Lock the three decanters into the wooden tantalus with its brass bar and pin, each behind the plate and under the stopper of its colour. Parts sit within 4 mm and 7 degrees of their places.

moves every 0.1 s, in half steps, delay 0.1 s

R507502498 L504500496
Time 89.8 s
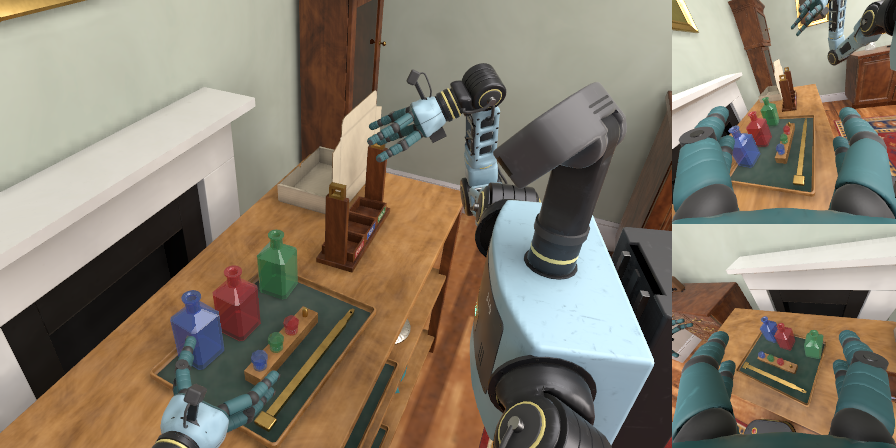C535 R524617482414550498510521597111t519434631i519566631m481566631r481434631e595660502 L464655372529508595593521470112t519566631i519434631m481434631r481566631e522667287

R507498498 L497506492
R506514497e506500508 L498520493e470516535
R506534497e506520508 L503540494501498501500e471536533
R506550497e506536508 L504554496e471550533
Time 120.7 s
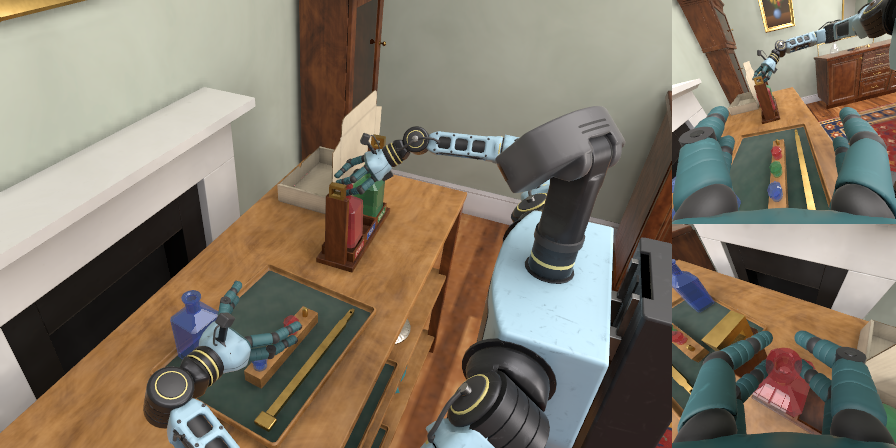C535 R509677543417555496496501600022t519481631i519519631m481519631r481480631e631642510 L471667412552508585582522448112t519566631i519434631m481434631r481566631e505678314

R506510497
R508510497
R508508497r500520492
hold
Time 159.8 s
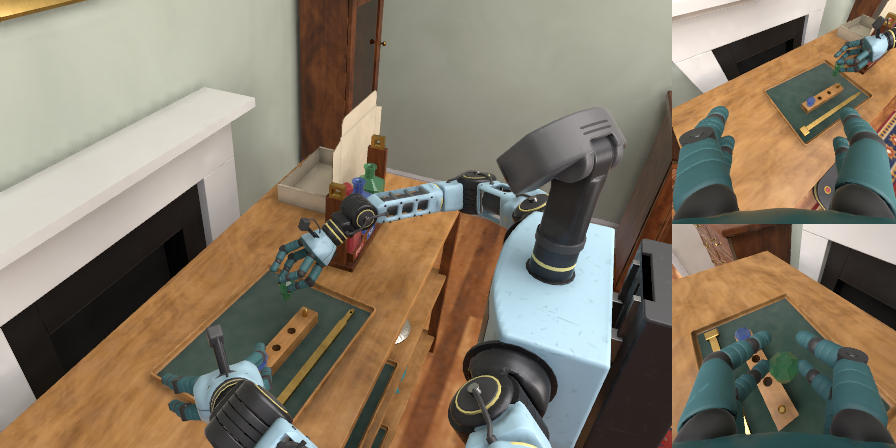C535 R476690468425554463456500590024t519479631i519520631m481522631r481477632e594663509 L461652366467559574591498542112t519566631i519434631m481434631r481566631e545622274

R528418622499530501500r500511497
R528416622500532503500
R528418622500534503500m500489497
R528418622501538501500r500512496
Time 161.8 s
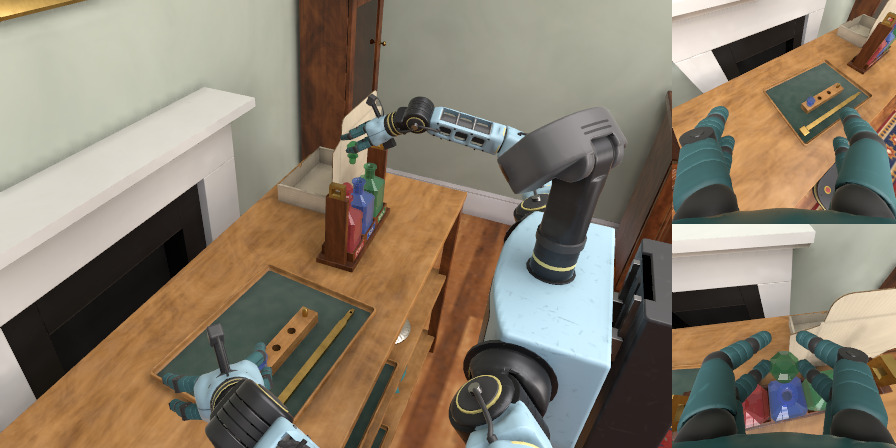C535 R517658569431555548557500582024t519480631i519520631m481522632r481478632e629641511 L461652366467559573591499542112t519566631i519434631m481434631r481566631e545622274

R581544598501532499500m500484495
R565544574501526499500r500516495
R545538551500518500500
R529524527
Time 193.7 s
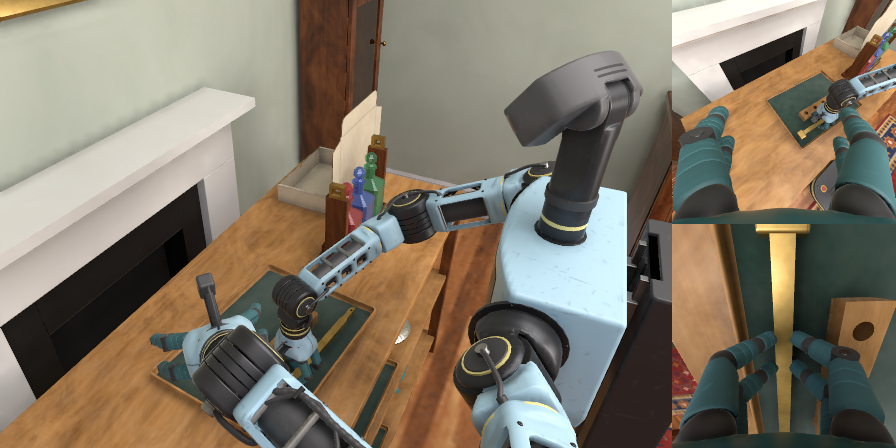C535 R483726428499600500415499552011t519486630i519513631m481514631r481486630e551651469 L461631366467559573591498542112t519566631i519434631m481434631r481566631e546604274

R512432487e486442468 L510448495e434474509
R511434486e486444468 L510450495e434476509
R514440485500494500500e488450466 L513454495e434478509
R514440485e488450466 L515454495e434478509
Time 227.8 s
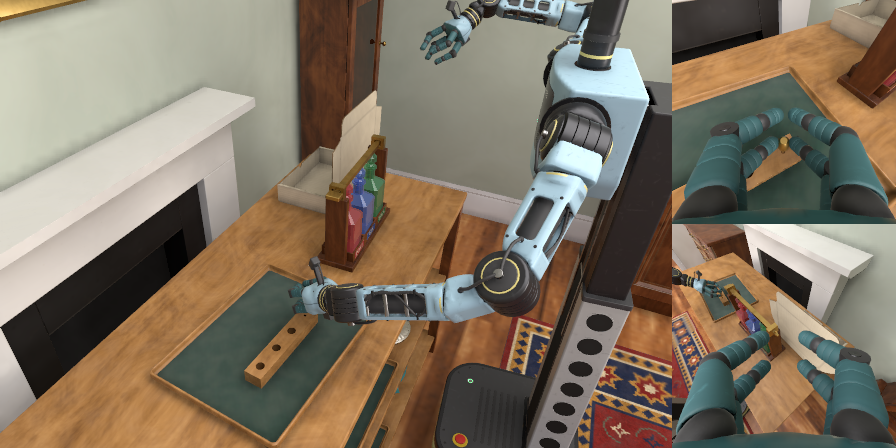C535 R573617630426558465458501591029t519477631i519523631m481523631r481477631e691592616 L486709471456555571585500553004t519512629i519492628m481487630r481513630e581645407

hold
hold
L505500494
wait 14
L502488504
L498474517
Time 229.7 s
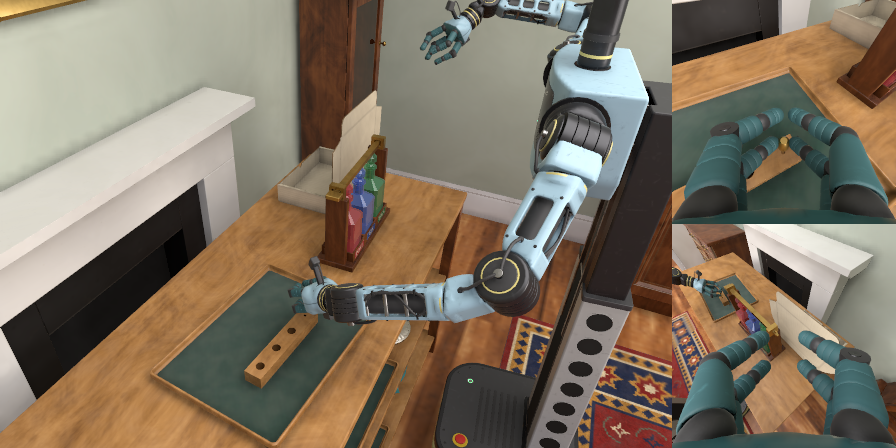C535 R573617630426558465458501591029t519477631i519523631m481523631r481477631e691592616 L486709471456555571585499553004t519512629i519492628m481487630r481513630e581645407

L489450541501502501500
L482428563501504501500
L476410581501506501500
L473400590500506503500
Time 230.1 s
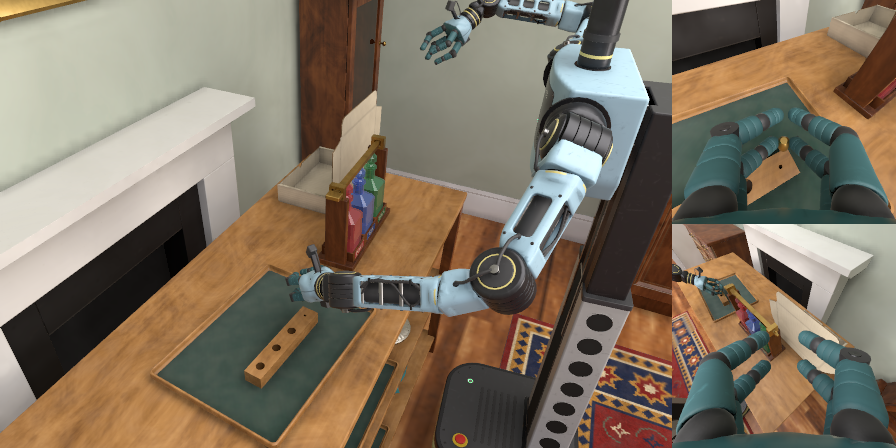C535 R573617630426558465458501591029t519477631i519523631m481523631r481477631e691592616 L484703477457555572586499552004t519512629i519492628m481487630r481513630e578643407

L473396596500508503500
L479394601503508503500e422480575
L489396605503508503500
L499400609501508501500
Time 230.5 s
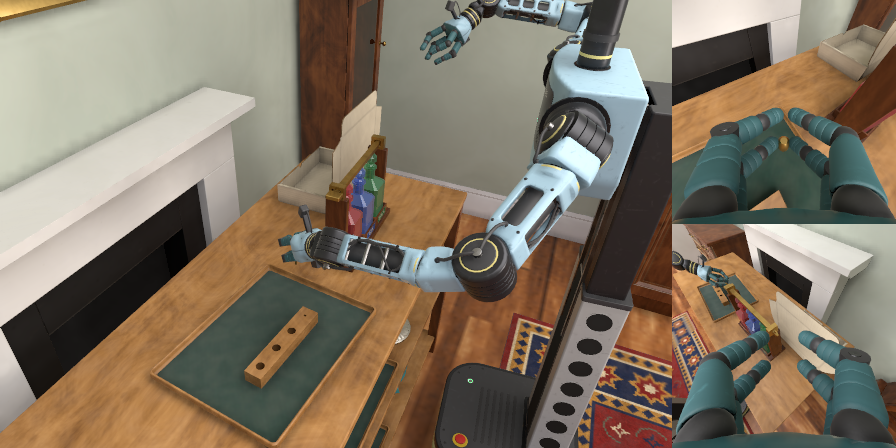C535 R573617630426558465458501591029t519477631i519523631m481523631r481477631e692592616 L479687494460554574588500548004t519512629i519492628m481487630r481513630e570638410

L512404616501508501500
L524410621501508501500
L538420623501508501500
L549426623501508501500
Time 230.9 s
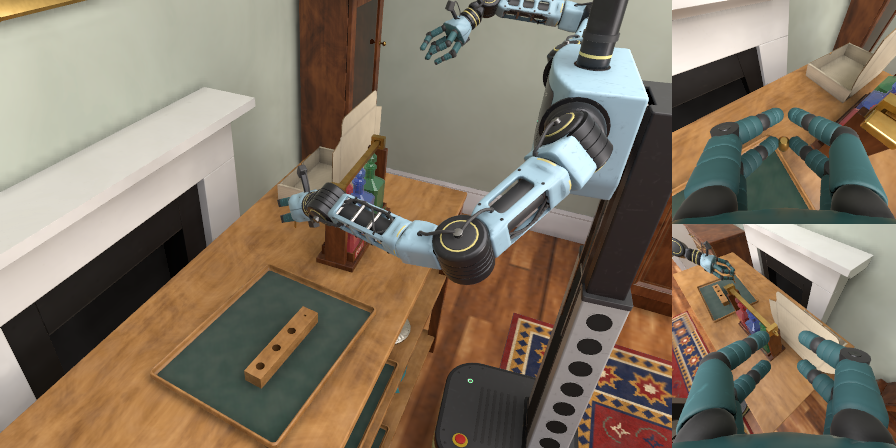C535 R573617630426558465458501591029t519477631i519523631m481523631r481477631e692592616 L479673512463553576590500544004t519512629i519492628m481487630r481513630e562633416

L559436624501508501500
L569444622
L576452621500506500500
L580456619500506500500
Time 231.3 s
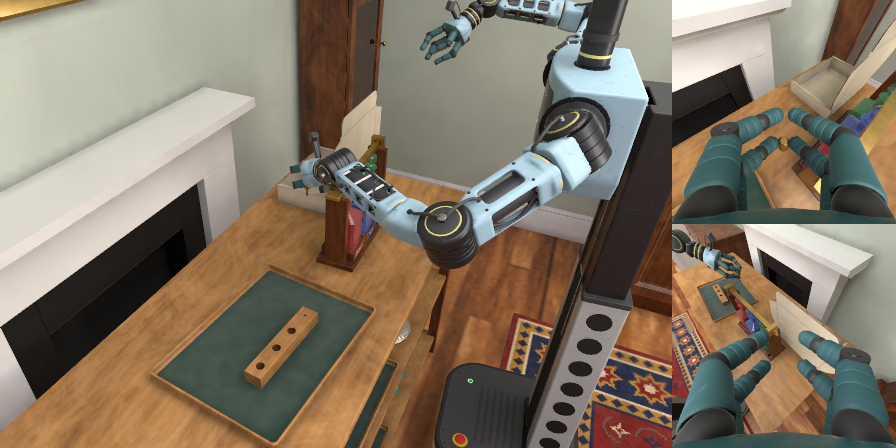C535 R573617630426558465458501591029t519477631i519523631m481523631r481477631e692592616 L487662532466553578591500540004t519512629i519492628m481487630r481513630e557632425

L584462618500506500500e472500608
Re445528536 L587466618500506500500e477498613
L587468618500506500500e481496617
L590472617500506500500e487498622
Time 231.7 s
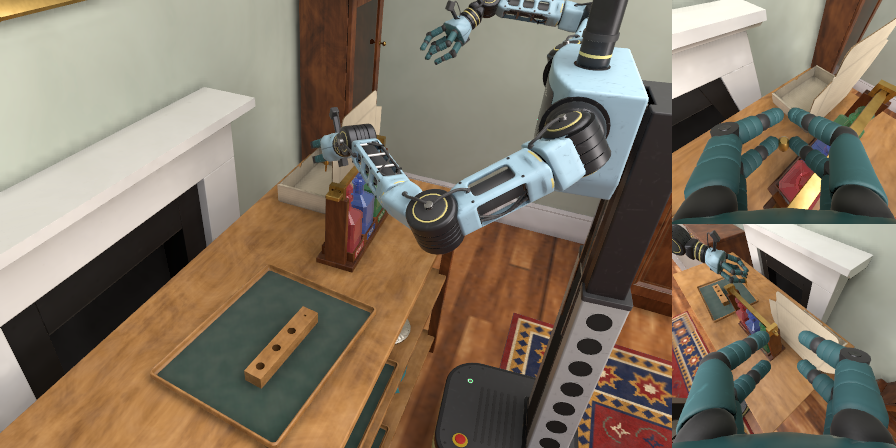C535 R573617630426558465458501591029t519477631i519523631m481523631r481477631e692592616 L499656551468553578593500538004t519512629i519492628m481487630r481513630e554633436

L590474617500506500500e493494625
L591480616e498492627
L591482616497504500500
L593486615497504500500
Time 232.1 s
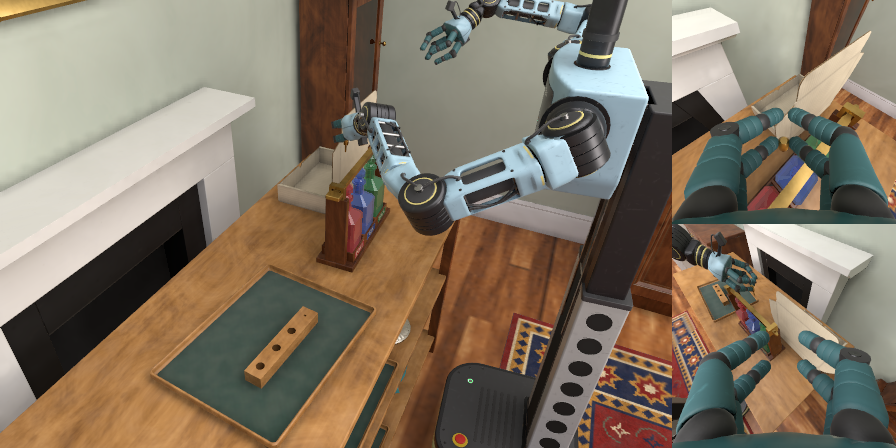C535 R573617630427558465458501591029t519477631i519523631m481523631r481477631e692593617 L512652571471553579594500535004t519512629i519492628m481487630r481513630e553633451

L593492615
L593498612
L590512606499504499500e541480626
L584526595e546482615
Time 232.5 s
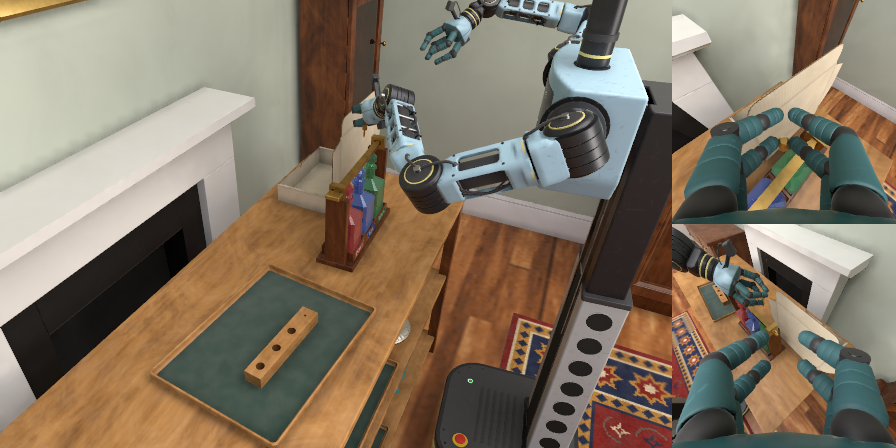C535 R573617630427558465458501591029t519477631i519523631m481523631r481477631e692593617 L526650590472554579594500534004t519512629i519492628m481487630r481513630e556633469

L564534572e541482591
L547534544e535488568
L529526519
hold
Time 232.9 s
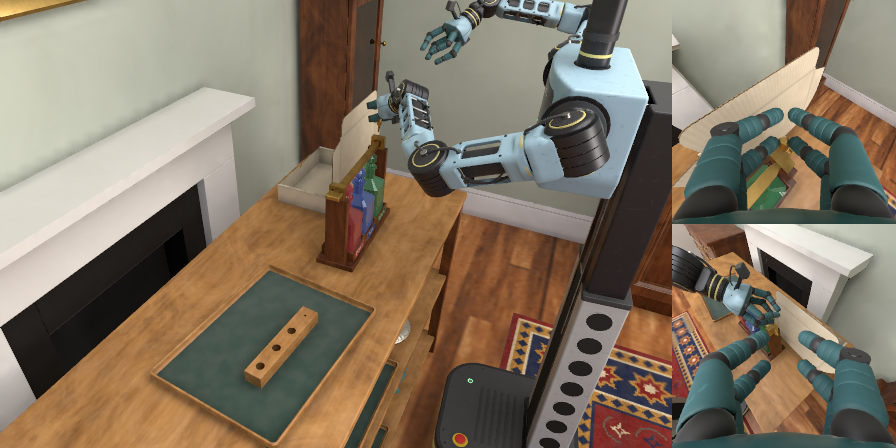C535 R574617630427558465458501591029t519477631i519523631m481523631r481477631e692593617 L536653604473555579595499533004t519512629i519492628m481487630r481513630e562632482

hold
R506500497 L510502495499502501500
hold
hold
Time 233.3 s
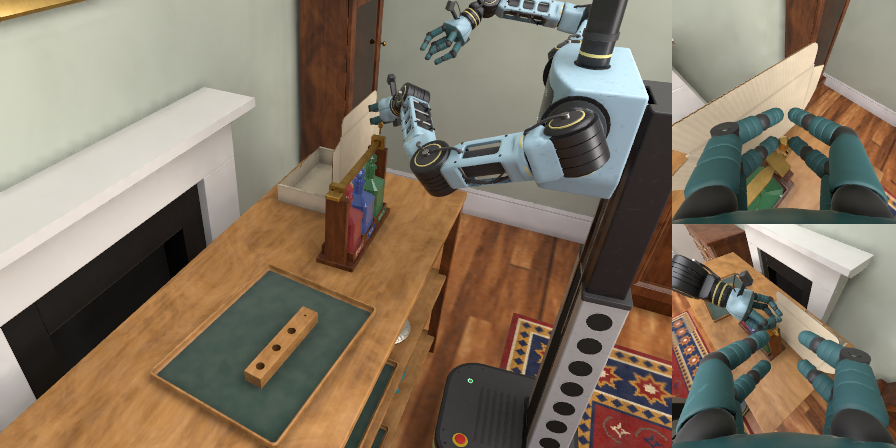C535 R573617630427558465458501591029t519477631i519523631m481523631r481477631e692593617 L537656605473555579594500533004t519512629i519492628m481487630r481513630e563632483

hold
hold
hold
hold
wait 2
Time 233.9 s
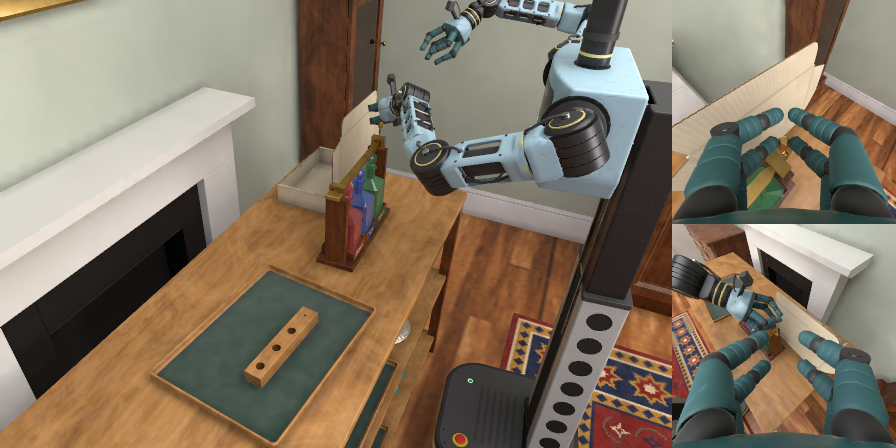C535 R573617630427558465458501591029t519477631i519523631m481523631r481477631e692593617 L537656606473555579594500533004t519512629i519492628m481487630r481513630e563632483

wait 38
L514502494
L515508492500502497500
L515512492
L515514492
L515514492
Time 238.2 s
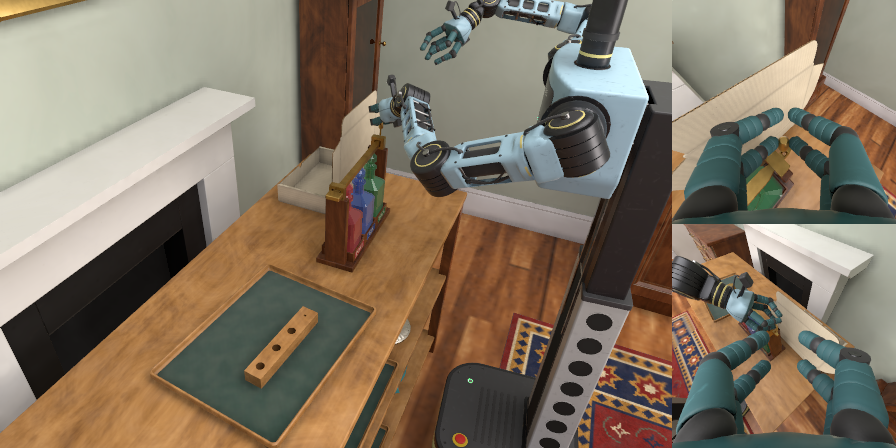C535 R573617630427558465458501591029t519477631i519523631m481523631r481477631e692593617 L537657605473555579595499533004t519512629i519492628m481487630r481513630e563633483

L514516494
L513516493
L511516494
L510516493
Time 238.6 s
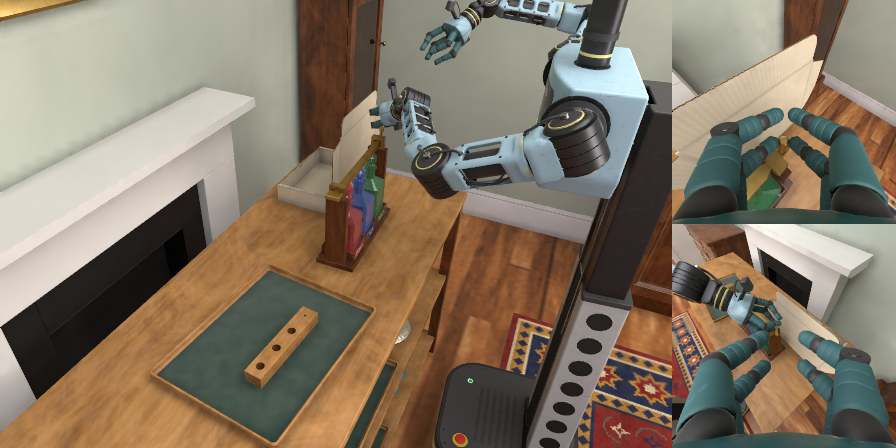C535 R573617630427558465458501591029t519477631i519523631m481523631r481477631e692593617 L538659605473555579595499533004t519512629i519492628m481487630r481513630e564634483

L511516494
L511516494
L511516494
L511512494
